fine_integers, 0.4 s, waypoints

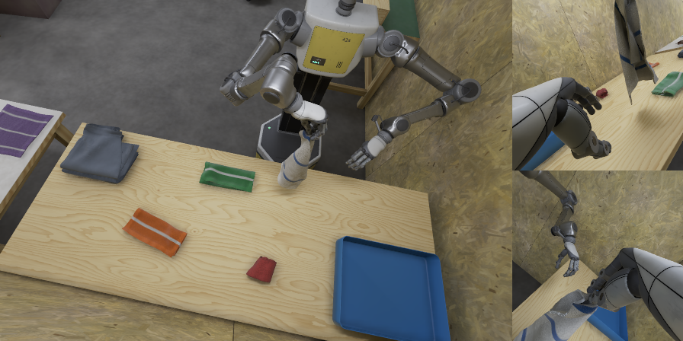R 635 -79 473, 11 24 -97, -5 97 23, 0, tips 17 43 135, 26 55 136, 6 56 135, -11 51 131. L 562 171 220, 21 -42 -88, -83 41 -39, 59, tips 12 -13 134, 25 -89 135, 7 -88 135, -12 -89 131. Base. Camera 1136 -251 1150, -43 0 -90, -15 99 8
63533,-7916,47266,-607,30077,3616,0,1732,4347,13469,2637,5497,13601,597,5593,13483,-1145,5132,13110,56221,17096,21971,15206,-26114,7480,5890,1248,-1346,13417,2490,-8874,13529,655,-8840,13532,-1154,-8939,13092,0,0,0

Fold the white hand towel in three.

64055,-7913,47318,-2902,30091,3711,0,2377,8842,10732,1738,2711,12070,514,4329,12784,-1141,5160,13171,57431,15521,22526,16337,-23876,9050,5911,1209,-1333,13412,2487,-8853,13529,652,-8844,13529,-1150,-8910,13093,-11,2,-4
